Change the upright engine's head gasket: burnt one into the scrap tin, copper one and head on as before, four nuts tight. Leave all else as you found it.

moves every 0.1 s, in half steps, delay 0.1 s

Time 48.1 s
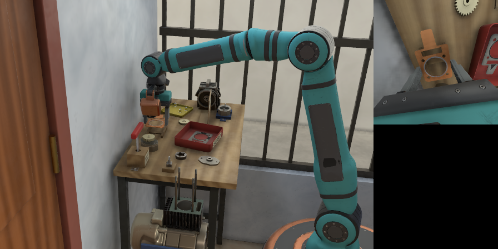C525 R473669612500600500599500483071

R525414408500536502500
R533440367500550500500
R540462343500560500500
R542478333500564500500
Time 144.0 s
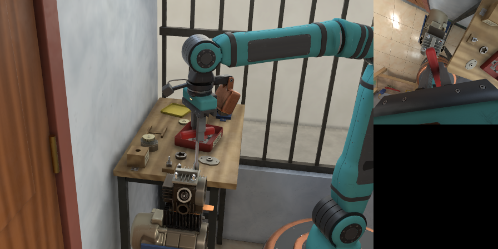C525 R508629502500600500458500591018

R501474498500496500500
R503474499500472500500
R502484501499444502500
R502492501499408502500
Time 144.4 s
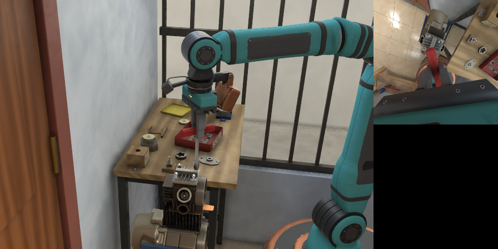C525 R508626501500600500455500589018

R502496501500384500500
R502498501500370500500
R501498502500364500500
R501498502501362502500
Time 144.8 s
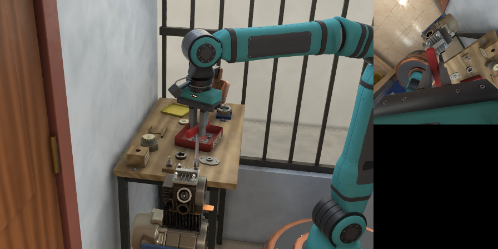C525 R508625502500600500408500540018

R502498499501360502500
R502498500500360502500
R502498500500360500500
R502498501500360500500
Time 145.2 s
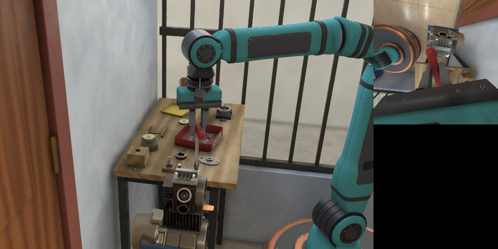C525 R508626501500600500404500471018

R502498501500360500500
R503496500500360500500
R503496500498362501500
R502496499498362501500
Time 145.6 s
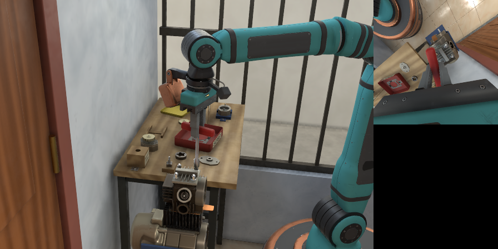C525 R508626501500600500465500406018

R502498499498360501500
R502498500500360500500
R502498500500360500500
R502498501500360500500
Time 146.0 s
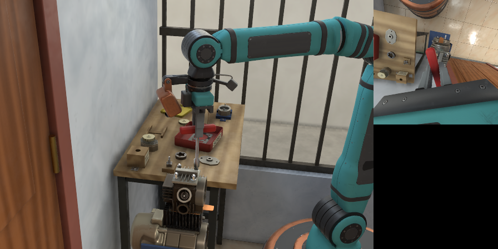C525 R508626501500600500534500406018

R502498501500360500500
R501498501500360500500
R503498500500360500500
R503498501500360500500
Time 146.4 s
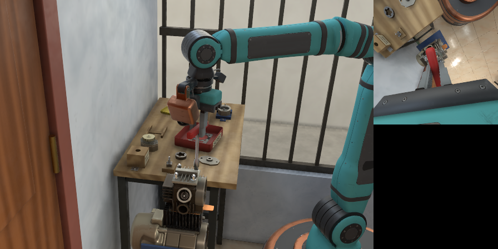C525 R508626501500600500595500469018

R502498502500360500500
R502496502500360500500
R502496500500362500500
R502496501500380500500
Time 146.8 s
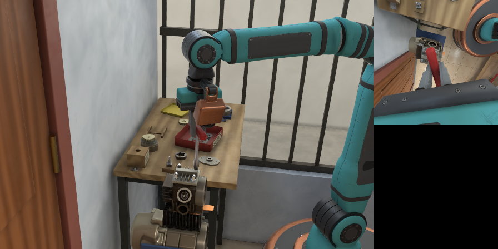C525 R508626501500600500592500538018

R502498501500406500500
R503506503500442500500
R503516500
R503518501500508500500
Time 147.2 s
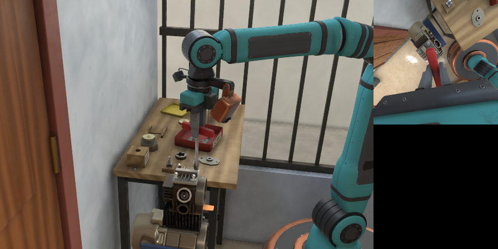C525 R508626501500600500555500583018

R502512499500542500500
R502502499500578500500
R502498499500608500500
R503498500499628501500
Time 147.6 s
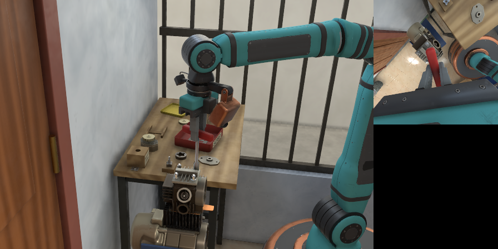C525 R508629501500600501573499568018

R502498501499636502500
R502498501499640502500
R502498501498640499500
R502498500500640500500
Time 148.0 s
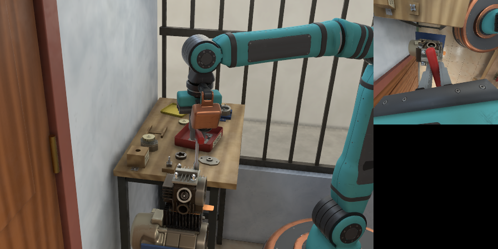C525 R508629501500600500600500507018

R502498500500640500500
R502498499500640500500
R503498501500640500500
R503498500499638501500
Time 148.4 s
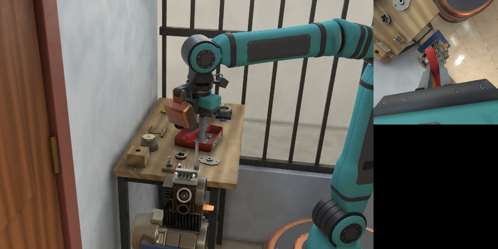C525 R508629501500600501574500432018

R502498501499638502500
R502498501498640499500
R502498500498640500500
R502498500500640500500
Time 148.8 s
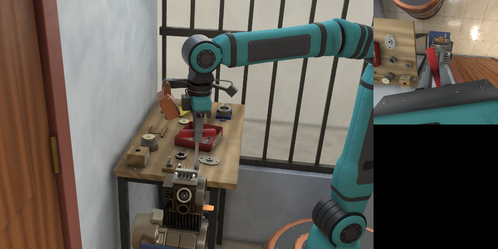C525 R508629502500600500492500400018

R502498500500640500500
R502498499500640500500
R503498501499640498500
R503498500500638500500
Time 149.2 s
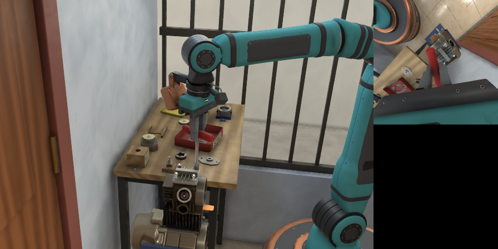C525 R508629502500600500429500429018

R503498499498640499500
R503498499498640499500
R502498500498640500500
R502498500498640500500
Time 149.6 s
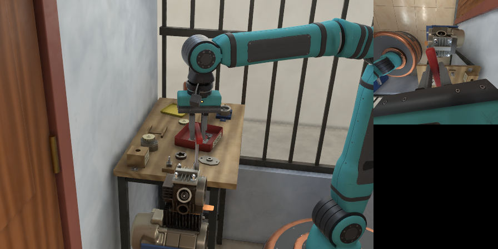C525 R508629502500600500400500502018

R502498500498638500500
R502498499498626501500
R502498499500606500500
R503496500500574500500
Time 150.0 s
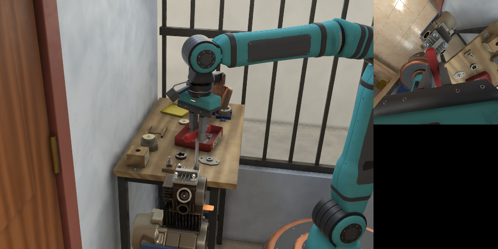C525 R508629502500600500431500572018

hold
R503496499497516501500
hold
hold
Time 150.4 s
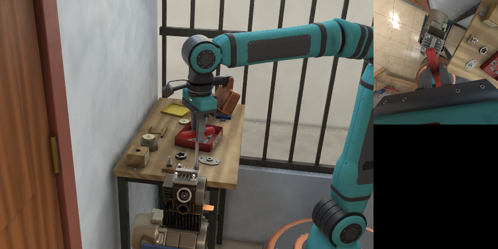C525 R508629502500600500458500591018

hold
R502484501
R502474501500494500500
R502474501500472500500
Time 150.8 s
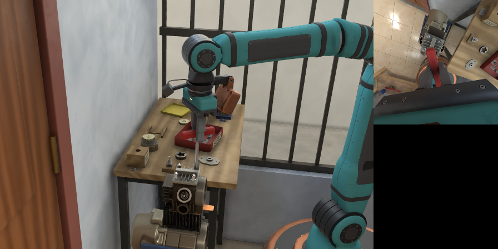C525 R508628502500600500458500591018

R502484501500444500500
R502494501500410500500
R502498501500384500500
R500498500500368500500
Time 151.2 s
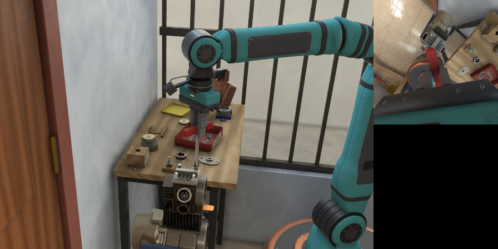C525 R508626502500600500430500571018

R500498500500362500500
R500498500500362500500
R503498501501362502500
R502498500500362502500
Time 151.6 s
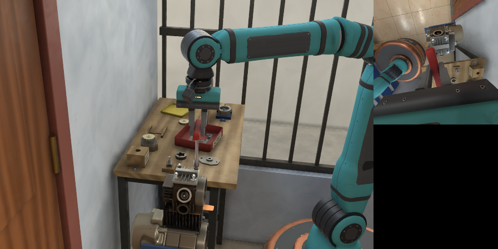C525 R508626502501600500400501491018

R504496500500360502500
R502496501500360500500
R502498501500360500500
R502498501500360500500
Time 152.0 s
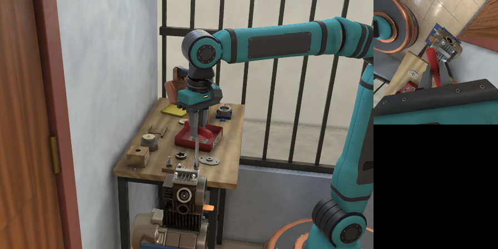C525 R508626502500600500438500422018

R503498500500360500500
R503498501500360500500
R502498499498360501500
R502498500498360500500
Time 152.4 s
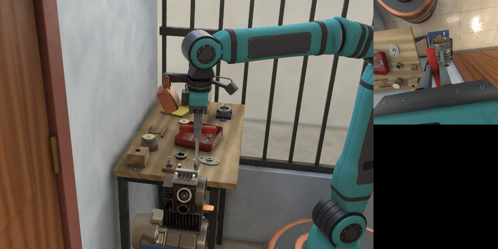C525 R508626501500600501504501400018

R502496500500360500500
R502496501500362500500
R502498501500362500500
R501498501500360500500
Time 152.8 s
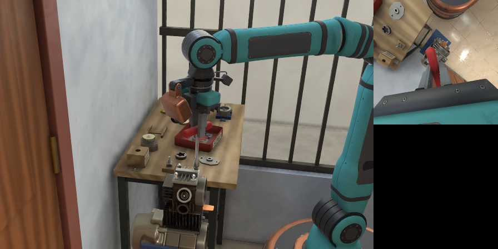C525 R508626501500600500575500434018

R503498500500360500500
R503498501500360500500
R504498501500360500500
R502498500500360500500
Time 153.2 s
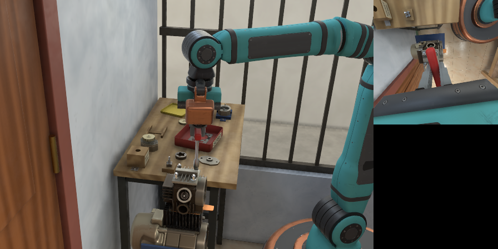C525 R508626501500600500598500518018

R502496500500362500500
R502496501500380500500
R502498501501406498500
R503506500501442499500
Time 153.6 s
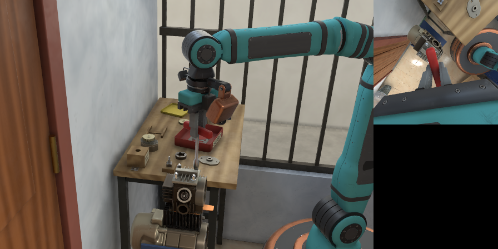C525 R508626501500600500567500574018

R503516500
R503518501500508500500
R503512501498542501500
R503502501498578501500
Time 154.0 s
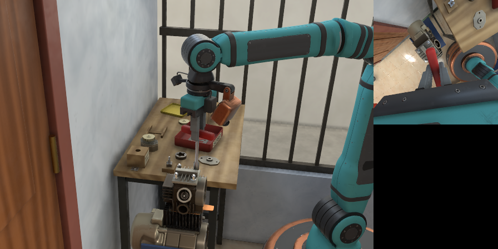C525 R508629501500600500556499583018

R503498500500608500500
R500498500500628500500
R500498500500636500500
R502498501500638500500
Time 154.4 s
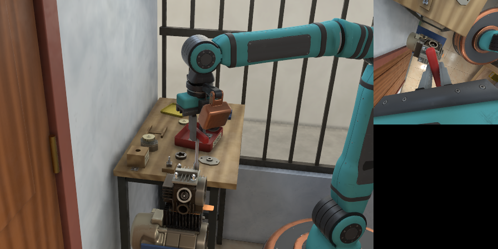C525 R508629501500600500596499526018

R502498501500640500500
R502498502500640502500
R502498502500640500500
R503498501500640500500
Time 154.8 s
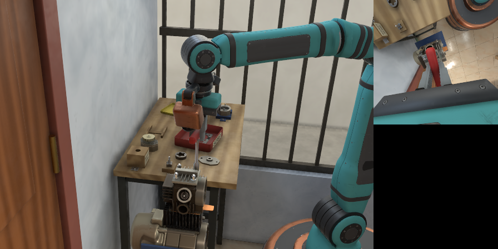C525 R508629501500600500591500458018

R503498501500640500500
R503498500500640500500
R503498500500638500500
R502498501500638500500
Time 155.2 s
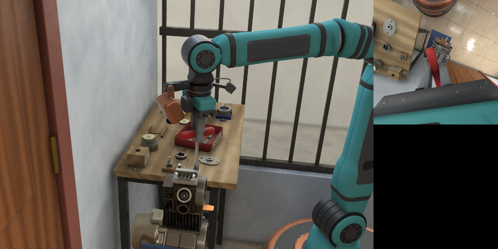C525 R508629502500600500532500405018

R502498500500638500500
R502498500500640500500
R502498500500640500500
R502498499500640500500
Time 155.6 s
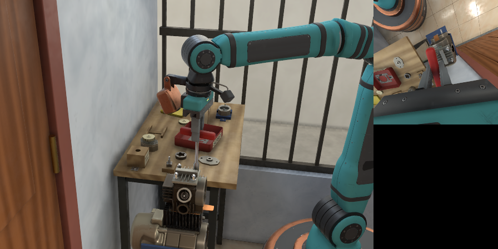C525 R508629502500600500454500411018

R503498501499640498500
R503498500497640500500
R503498499497640501500
R503498499500640500500
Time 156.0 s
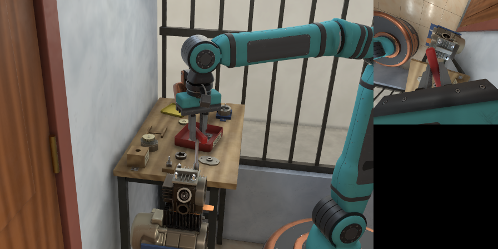C525 R508629502500600500402500482018

R502498498500640500500
R502498500498640500500
R502498500498638500500
R502498499498626501500
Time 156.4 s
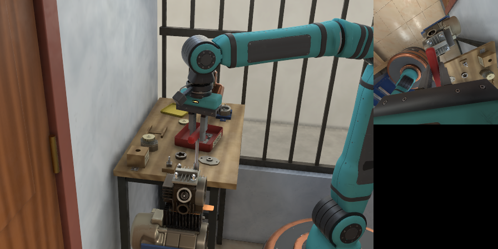C525 R508629502500600501413500550018

R502498499500606500500
R503496500499574501500
R503496500497540500500
hold
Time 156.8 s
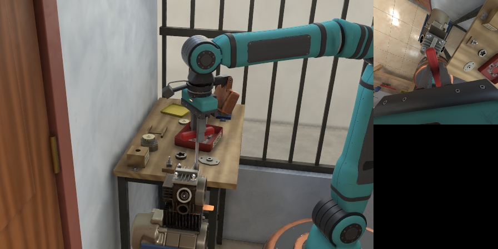C525 R508629502500600501455499589018

hold
hold
hold
R502484501
R502474501500496500500
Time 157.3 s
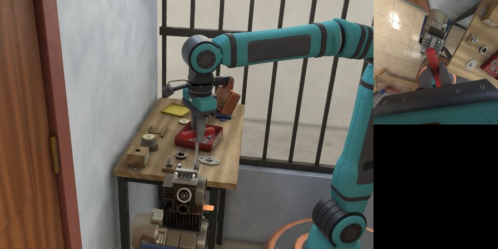C525 R508629502500600500458500591018

R502474501500474500500
R502484501500444500500
R502494501500408500500
R502498501500384500500
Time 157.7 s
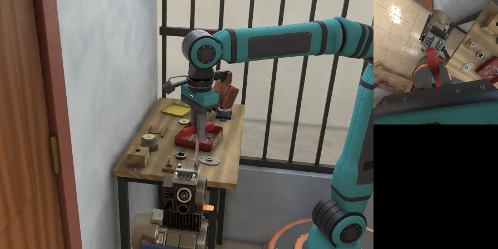C525 R508626502500600500436500577018

R502498501500368500500
R501498502500364500500
R500498500500362500500
R502498499501362502500
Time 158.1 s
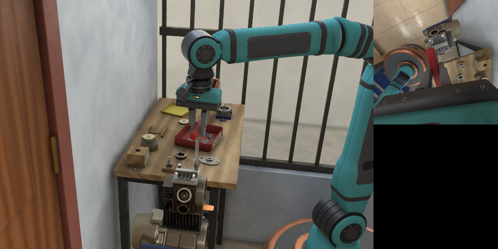C525 R508626502501600500401501511018

R502498500500360502500
R502498500500360502500
R502496501500360500500
R502498501500360500500
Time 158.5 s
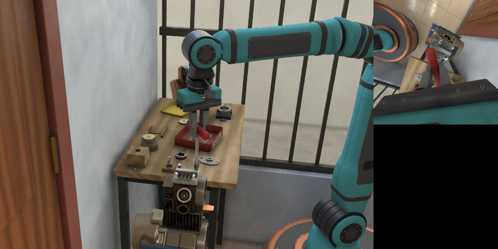C525 R508626502500600500417500444018

R502498501500360500500
R503498500500360500500
R503498501500360500500
R502496499500360500500
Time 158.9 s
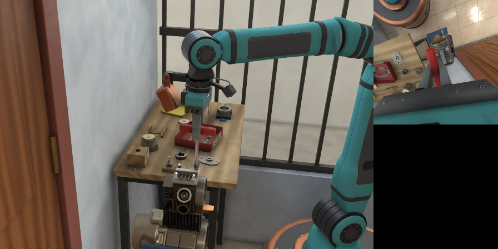C525 R508626502500600501484501401018

R502498500498360500500
R502496500498360500500
R502498501500362500500
R502498501500362500500
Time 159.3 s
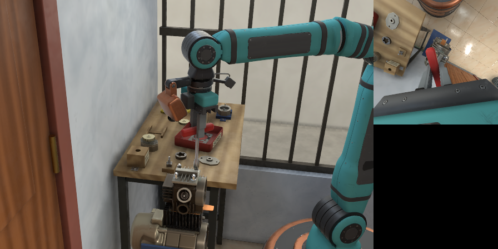C525 R508626501500600500560500420018

R503498500500360500500
R503498500500360500500
R503496501500360500500
R502498502500360500500
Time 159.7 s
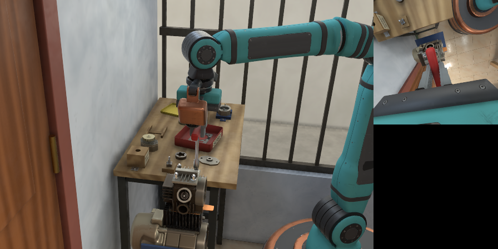C525 R508626501500600500599500488018

R502498502500360500500
R502498500500362500500
R502498501500380500500
R503498499500406500500
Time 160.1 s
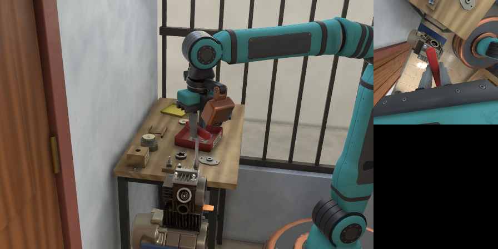C525 R508626501500600500578500563018

R503506500501442499500
R503516500
R503516501500508500500
R503510501500538500500
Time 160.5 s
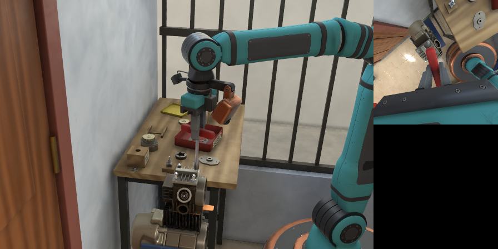C525 R508629501500600500553500584018

R503502501500576500500
R501498502500606500500
R501498501500626500500
R502498501500636500500
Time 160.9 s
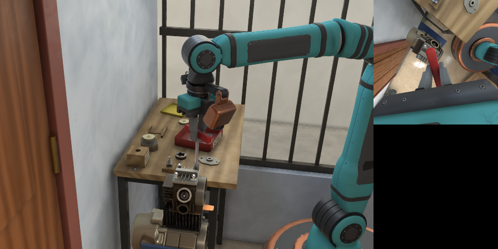C525 R508629501500600500584500555018

R502498501500638500500
R502498501500638500500
R502498500500638500500
R502498500500638500500
